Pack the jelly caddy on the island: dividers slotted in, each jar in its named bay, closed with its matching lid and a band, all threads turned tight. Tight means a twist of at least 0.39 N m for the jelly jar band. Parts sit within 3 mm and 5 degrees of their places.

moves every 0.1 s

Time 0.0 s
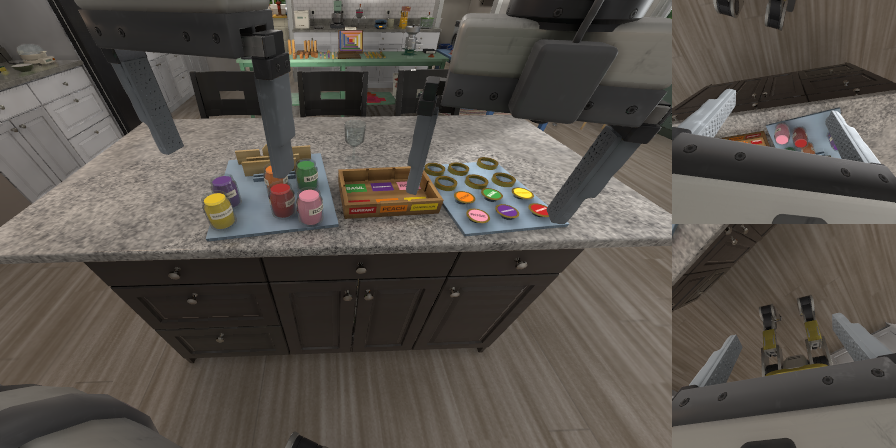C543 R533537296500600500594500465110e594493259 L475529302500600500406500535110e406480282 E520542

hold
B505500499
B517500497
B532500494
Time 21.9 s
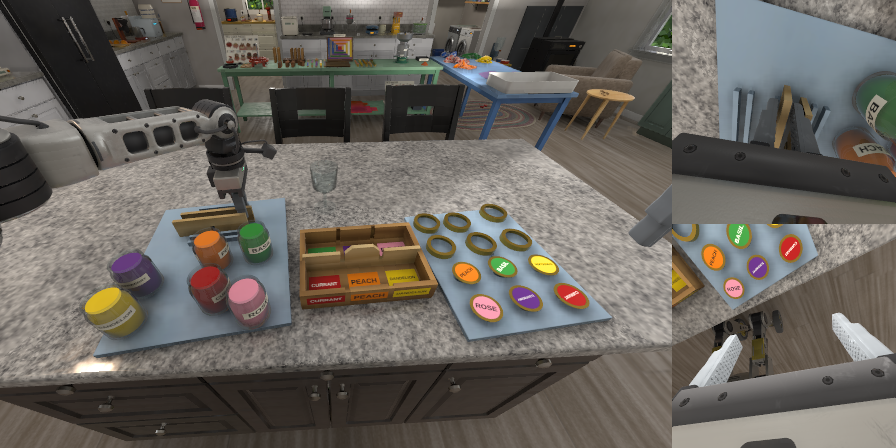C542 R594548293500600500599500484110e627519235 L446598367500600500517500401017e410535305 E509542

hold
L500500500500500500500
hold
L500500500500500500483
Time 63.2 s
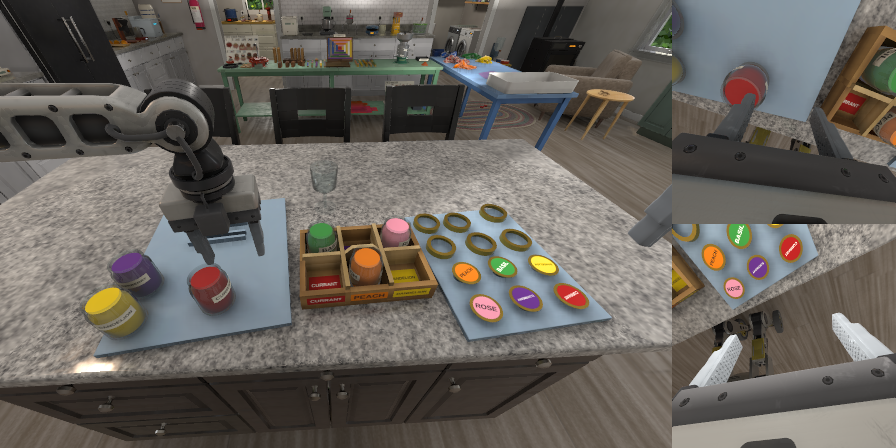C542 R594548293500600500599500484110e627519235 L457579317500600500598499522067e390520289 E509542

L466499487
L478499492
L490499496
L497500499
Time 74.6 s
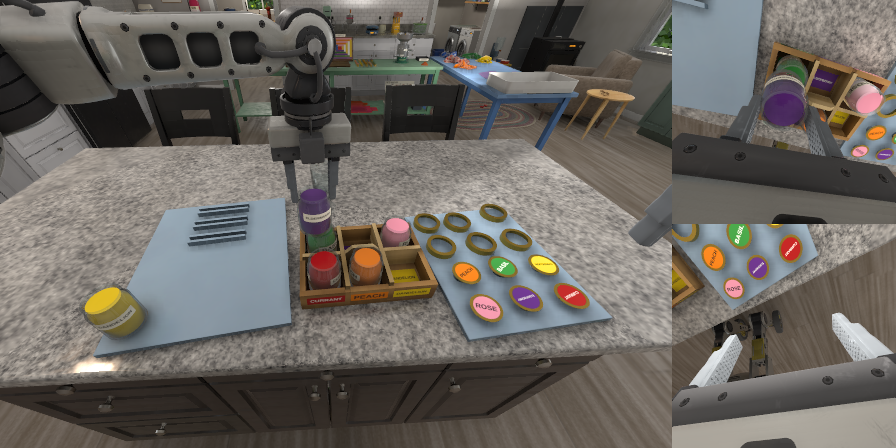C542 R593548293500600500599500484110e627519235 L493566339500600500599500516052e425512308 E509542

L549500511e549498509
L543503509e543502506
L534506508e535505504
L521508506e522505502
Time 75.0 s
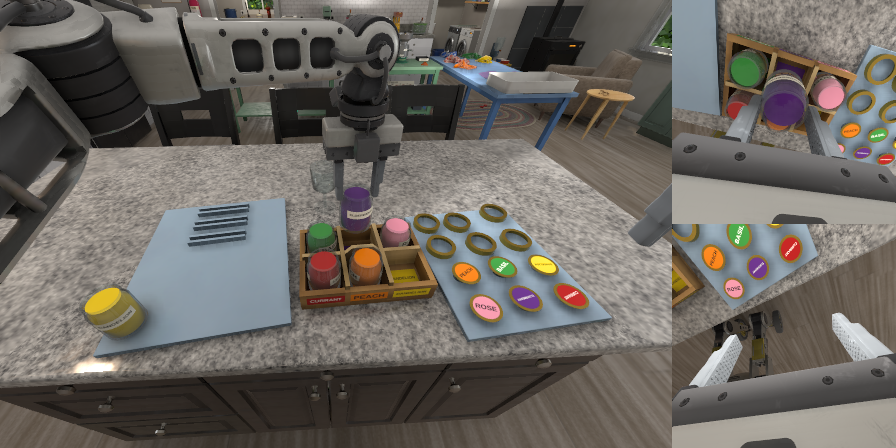C542 R593548293500600500599500484110e627519235 L511568343500600500599500515052e444513311 E509542

L510510503
L503506501
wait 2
L499499500
hold
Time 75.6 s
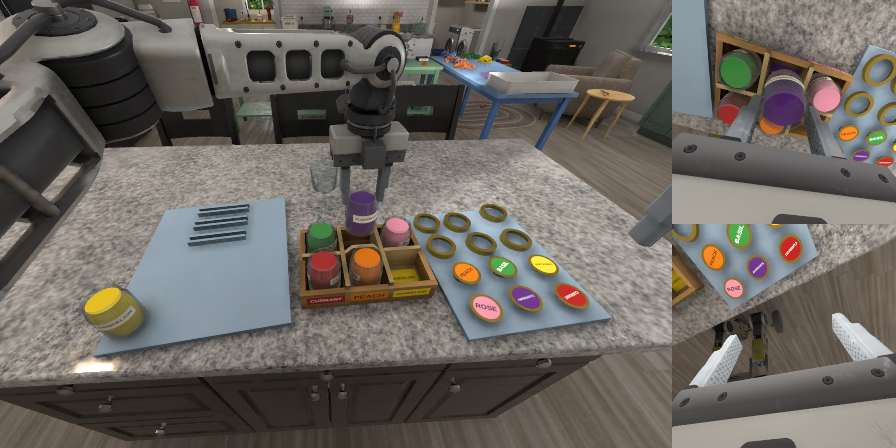C542 R593548293500600500599500484110e627519235 L512571343500600500599500516052e447514312 E509542

hold
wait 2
L499505499
L499511499
L500520500
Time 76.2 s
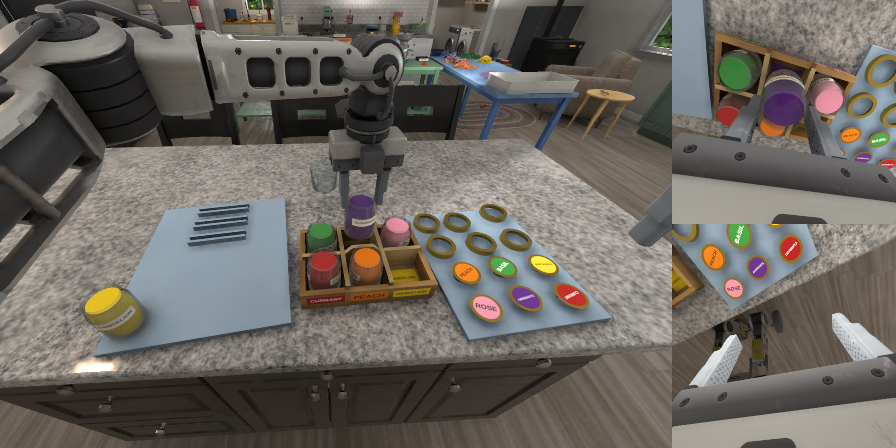C542 R593548293500600500599500484110e627519235 L512573343500600500599500516052e447515312 E509542

L500526500
L500529499
L500527499
L500520499
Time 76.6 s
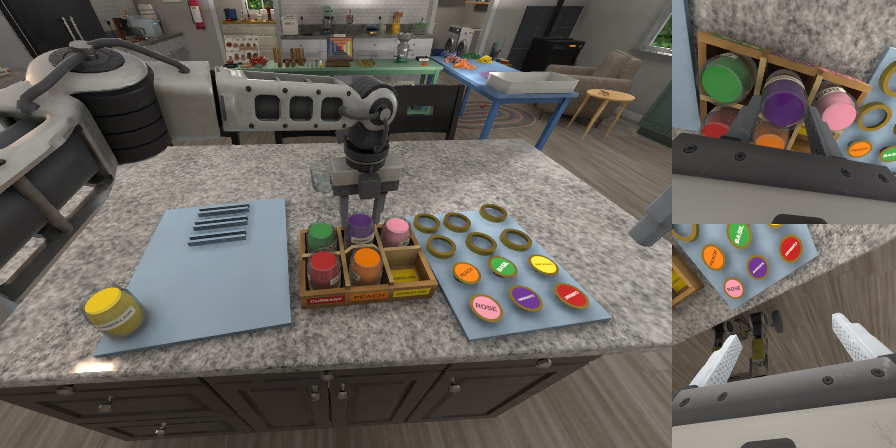C542 R593548293500600500599500484110e627519235 L512586343500600500599500516052e447521313 E509542

L500512500
L500504500
L500501500500500500511
hold
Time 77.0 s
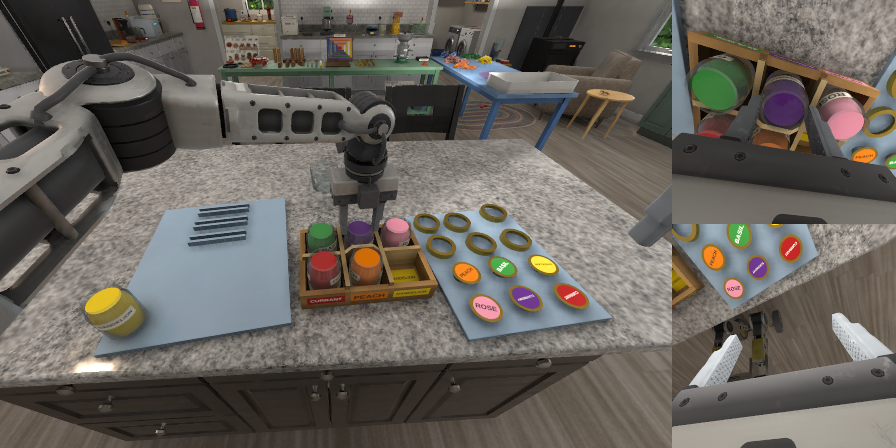C542 R593548293500600500599500484110e627519235 L512589343500600500599500516053e447523313 E509542

hold
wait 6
L501500500
hold
hold
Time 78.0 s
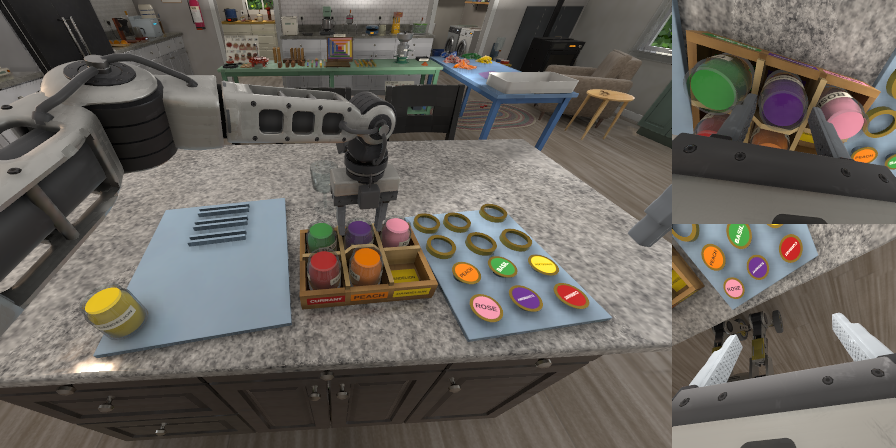C542 R593548293500600500599500484110e627519235 L512589343500600500599500516063e447523313 E509542

hold
L499492499
L496484498500500500503
L486483495
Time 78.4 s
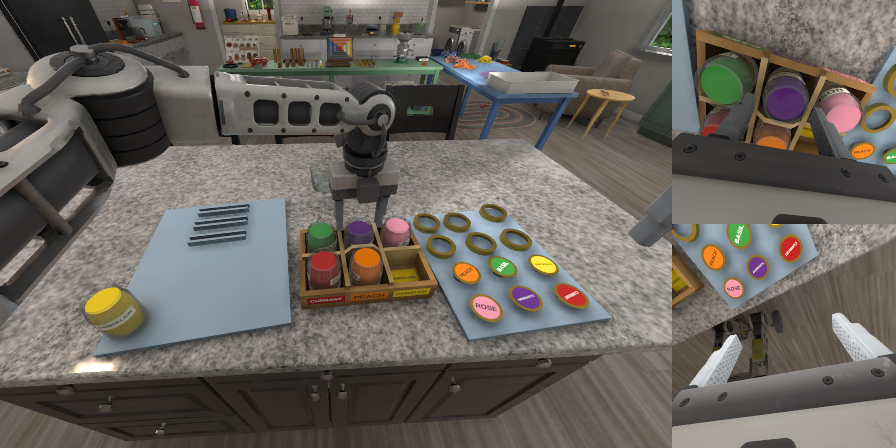C542 R593548293500600500599500484110e627519235 L511585342500600500599500515066e446521313 E509542

L474487490
L462492484
L453496480
L448499479
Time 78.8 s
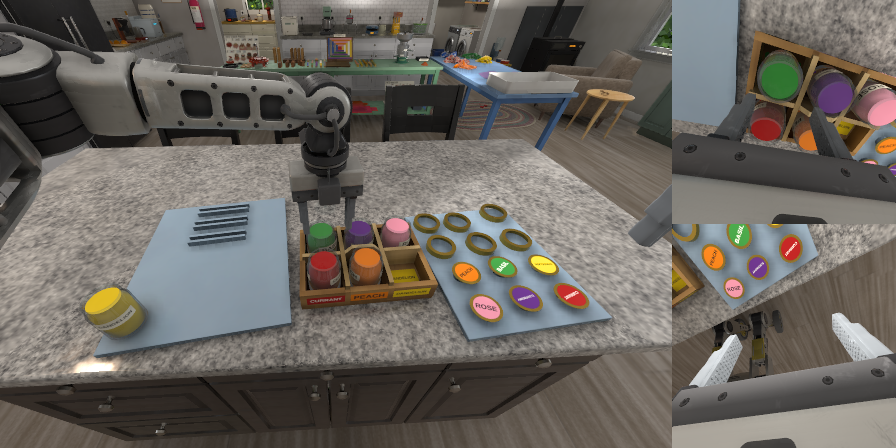C542 R593548293500600500599500484110e627519235 L496582336500600501599500516066e429518311 E509542

L448499479
L448498479e450497478
L448498479e450498473
L448499478e451502469
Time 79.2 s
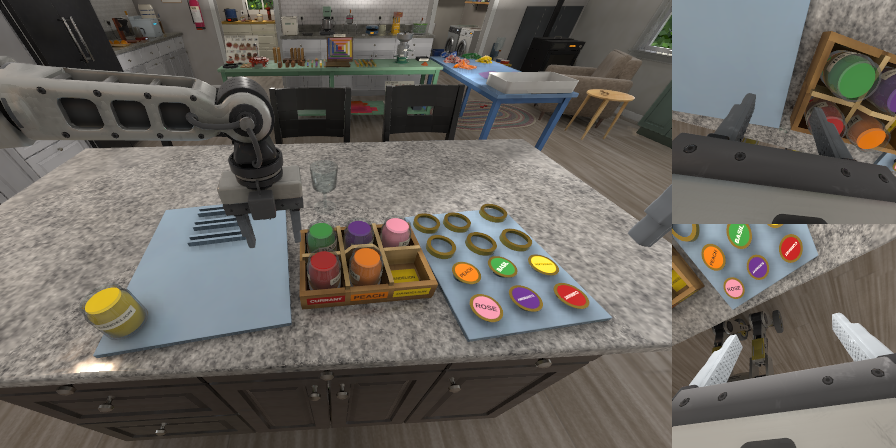C542 R594548293500600500599500484110e627519235 L471581326500600501599500516066e407517302 E509542

L448499478e454507466
L448498479e457508462
L448499479e459509457
L449499479
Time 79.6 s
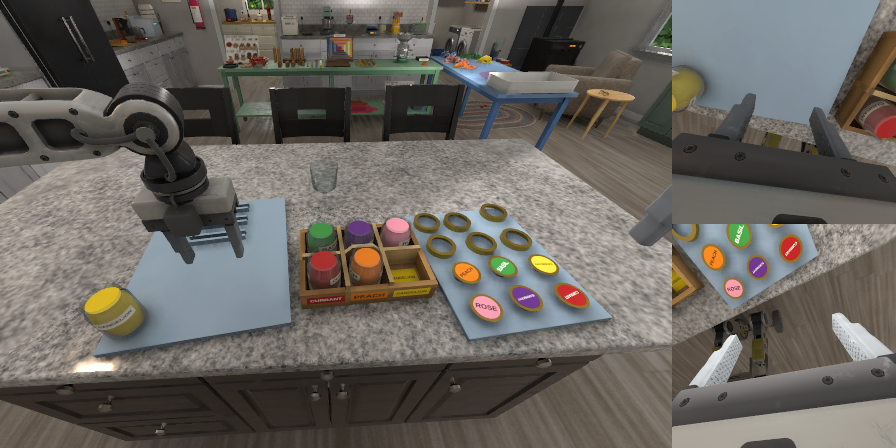C542 R593548293500600500599500484110e627519235 L448580317500600501599500516066e387520285 E509542

L449498479
L448498479
L448498479
L449498479
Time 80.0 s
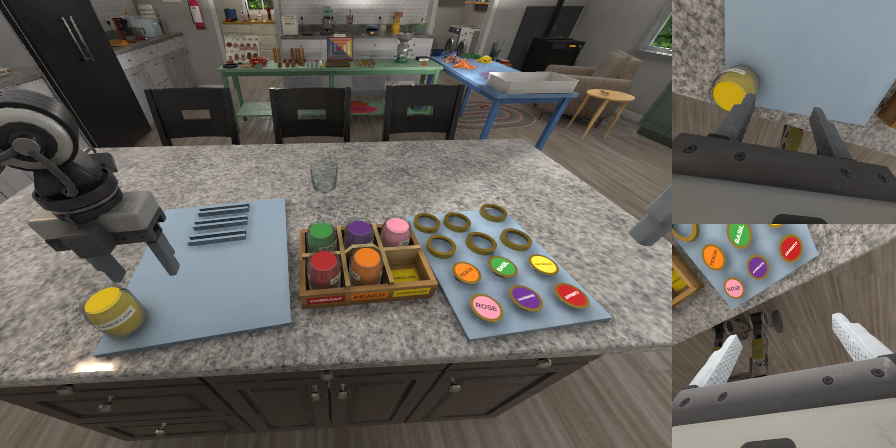C542 R594548293500600500599500484110e627519235 L426579308500600501599500516066e374529262 E509542

L452499481
L463499486
L476499491
L489499496
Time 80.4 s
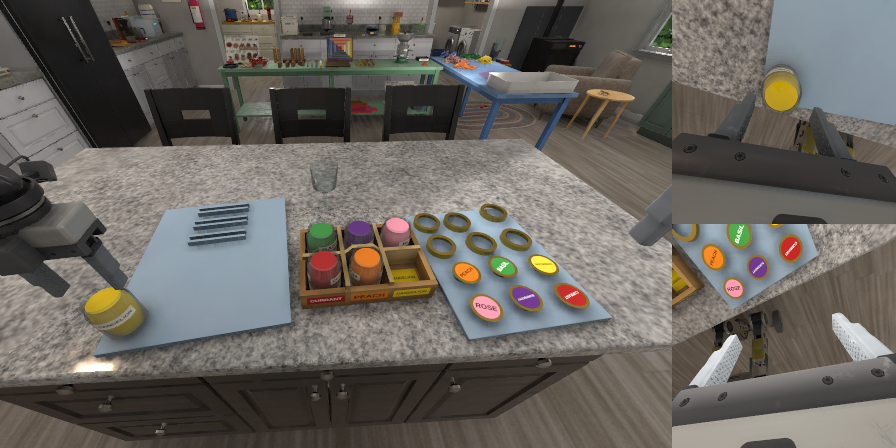C542 R594548293500600500599500484110e627519235 L412579302500600500599500516066e371537245 E509542

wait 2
L500500500
L500501500
L500504500
L500509500
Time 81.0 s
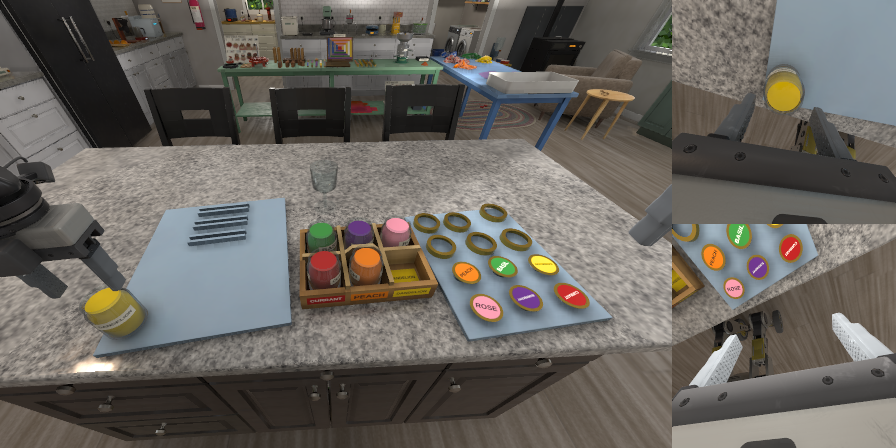C542 R593548293500600500599500484110e627519235 L412579302500600500599500516066e371537244 E509542

L500515500
L499519500
L499516501
L500511500
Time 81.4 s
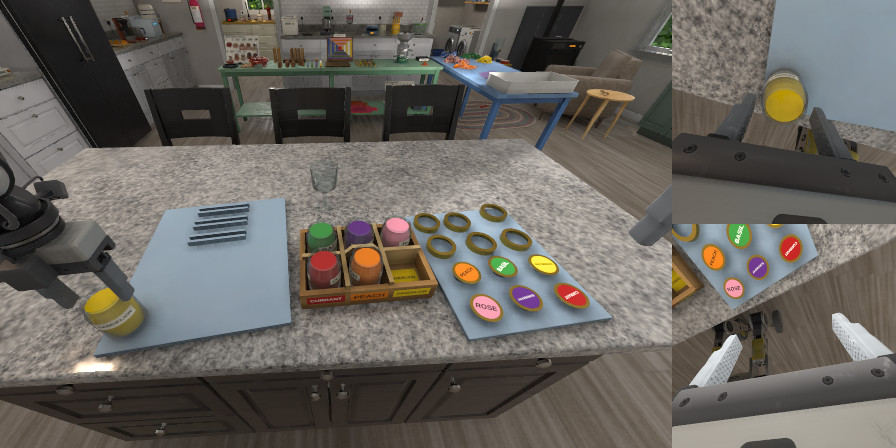C542 R593548293500600500599500484110e627519235 L412586302500600500599500516066e371537243 E509542

L501505500
hold
L500500500
L500500500500500500477
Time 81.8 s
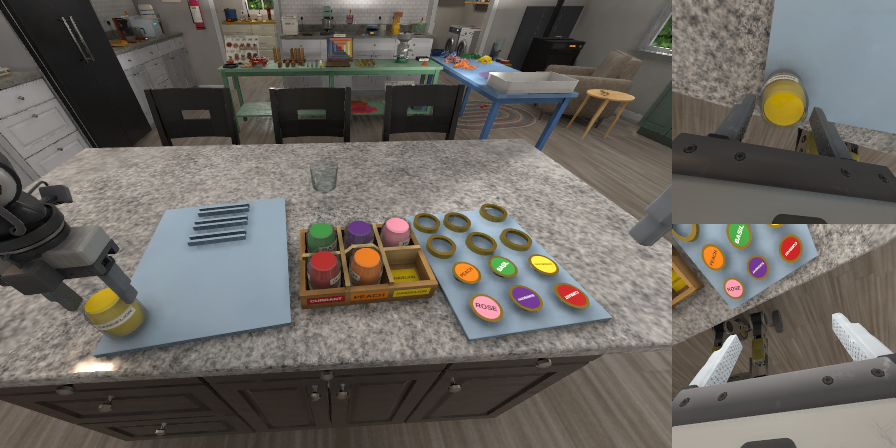C542 R593548293500600500599500484110e627519235 L412588302500600500599500516066e371537243 E509542

hold
hold
hold
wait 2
L500492500
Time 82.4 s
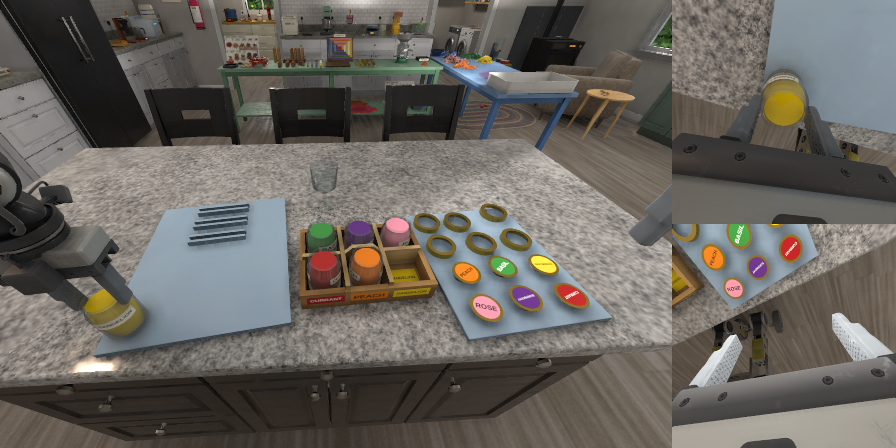C542 R593548293500600500599500484110e627519235 L412588302500600500599500516052e371537243 E509542

L503485501
L514480503
L526480505
L538482508
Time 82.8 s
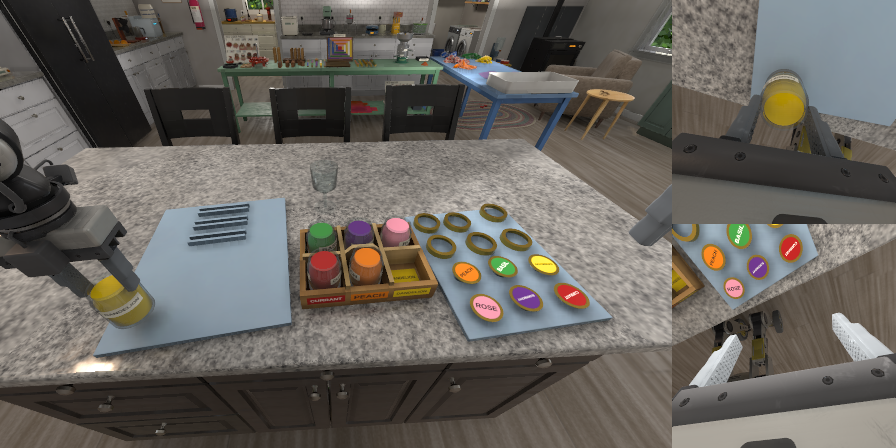C542 R594548293500600500599500484110e627519235 L420580304500600500599500516052e371535249 E509542

L547485510
L551487510e515476550
L552487510500500499500e520472549
L551487510
